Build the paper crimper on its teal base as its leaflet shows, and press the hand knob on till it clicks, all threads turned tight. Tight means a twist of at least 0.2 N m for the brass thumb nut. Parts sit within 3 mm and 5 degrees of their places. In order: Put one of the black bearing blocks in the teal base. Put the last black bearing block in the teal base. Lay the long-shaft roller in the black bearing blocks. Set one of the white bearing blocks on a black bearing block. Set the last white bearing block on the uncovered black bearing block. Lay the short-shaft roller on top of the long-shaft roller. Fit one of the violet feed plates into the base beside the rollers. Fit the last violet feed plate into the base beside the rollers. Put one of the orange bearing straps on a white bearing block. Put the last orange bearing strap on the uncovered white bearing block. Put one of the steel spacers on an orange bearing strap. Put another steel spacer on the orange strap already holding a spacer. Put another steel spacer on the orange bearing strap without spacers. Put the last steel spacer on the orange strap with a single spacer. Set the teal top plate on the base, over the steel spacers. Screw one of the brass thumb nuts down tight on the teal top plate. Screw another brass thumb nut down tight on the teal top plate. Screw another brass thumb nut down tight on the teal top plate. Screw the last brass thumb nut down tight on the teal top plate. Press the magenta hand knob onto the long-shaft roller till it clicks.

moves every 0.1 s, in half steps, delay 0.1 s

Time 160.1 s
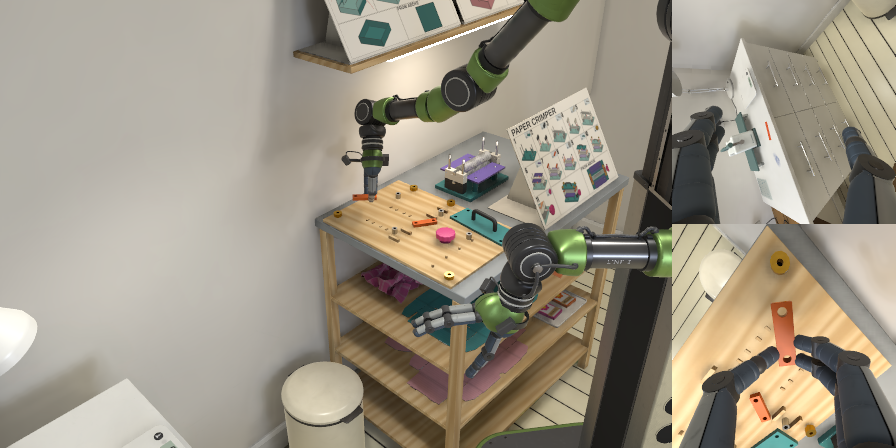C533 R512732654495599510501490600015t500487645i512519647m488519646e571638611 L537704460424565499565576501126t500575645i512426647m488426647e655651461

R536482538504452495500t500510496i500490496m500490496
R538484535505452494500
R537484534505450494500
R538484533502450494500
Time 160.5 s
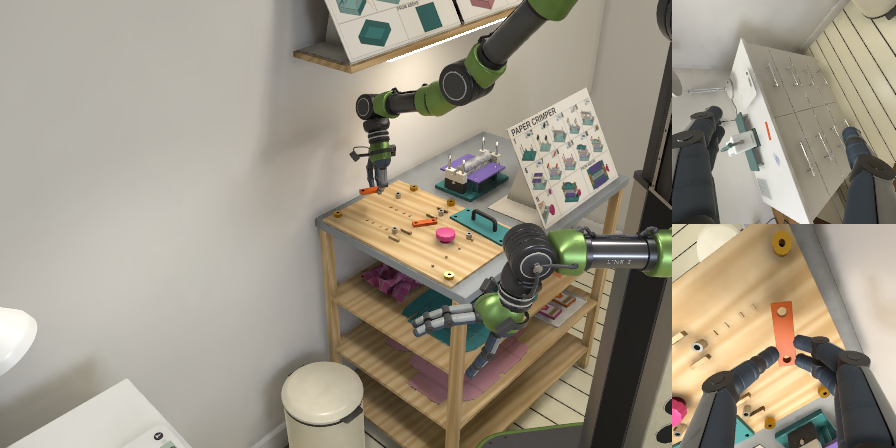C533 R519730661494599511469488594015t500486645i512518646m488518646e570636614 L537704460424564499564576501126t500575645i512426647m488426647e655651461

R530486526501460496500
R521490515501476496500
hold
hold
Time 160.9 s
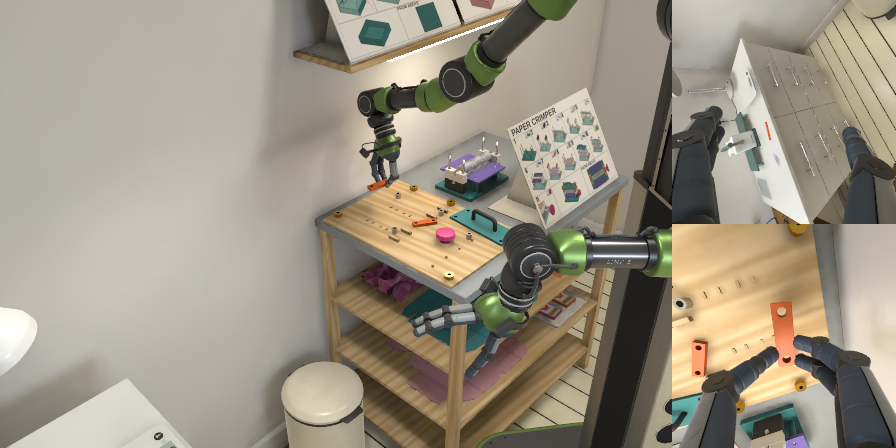C533 R524728666494599511447488584015t500486645i512518646m488518646e570635616 L537704460424565499565576501126t500575645i512426647m488426647e655651461

hold
R503498497
R504498498500498500500
R515494507501484498500
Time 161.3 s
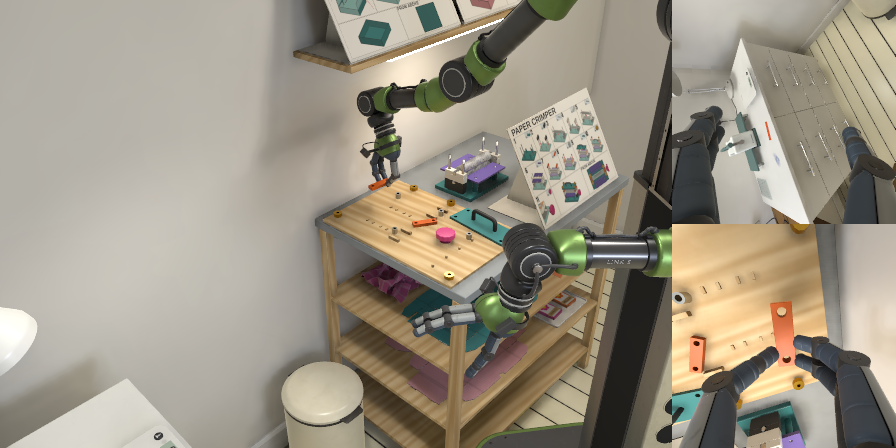C533 R524728667495599511446488583015t500486645i512518646m488518646e570635616 L537704460424565499565576501126t500575645i512426647m488426647e655651461

R527490518500468497500
R537486524501458496500
R542484525501452496500
R544484525500452494500
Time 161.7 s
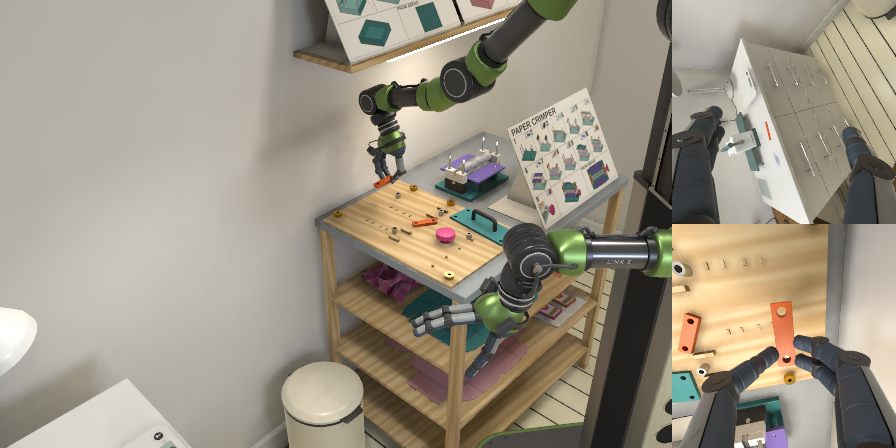C533 R528726670494599510432488573015t500486645i512518646m488518646e571635616 L537704460424565499565576501126t500575645i512426647m488426647e655651461

R544484525500450494500
R544484525500452494500
R546484524500450494500
R547484522500452494500
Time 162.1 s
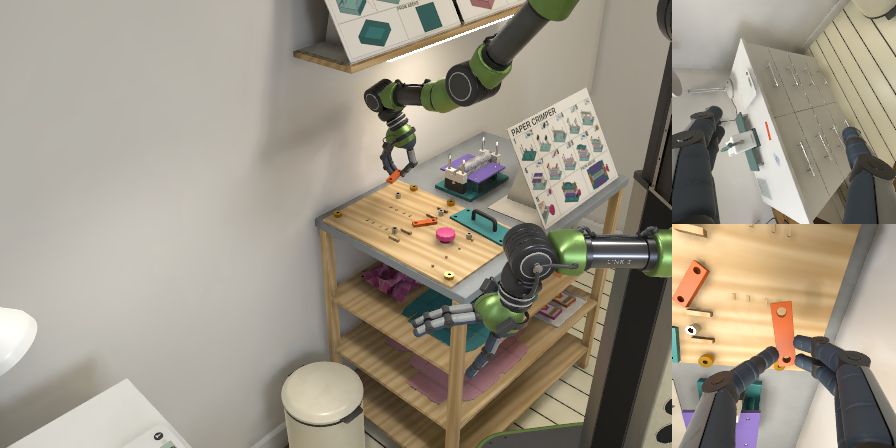C533 R535724674494599508414491550015t500486645i512518646m488518646e574638615 L537704460424565499565576501126t500575645i512426647m488426647e655651461

R547482522500452494500
R548484520500452494500
R550482519500450494500
R551482520500450494500
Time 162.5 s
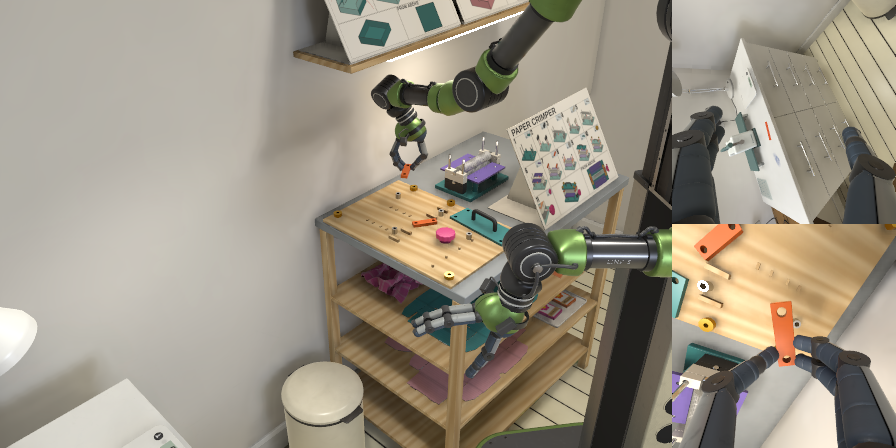C533 R542722678495600506404493528015t500486645i512518646m488518646e578641613 L537704460424565499565576501126t500575645i512426647m488426647e655651461

R552482519498450496500
R552482519500450497500
R555482519500452497500
R557480517500452494500
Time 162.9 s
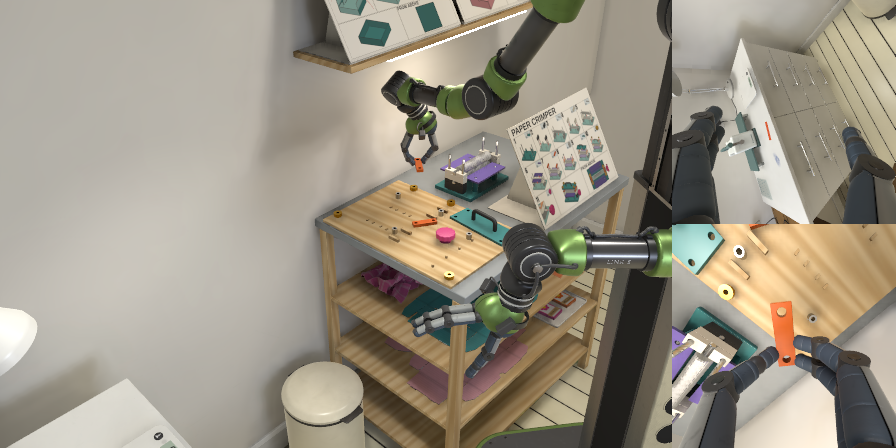C533 R551719682495600503400496495015t500486645i512518646m488518646e583644610 L537704460424565499565576501126t500575645i512426647m488426647e655651461

R558480518500452494500
R559480517498450496500
R559480517500450497500
R561480518500450497500
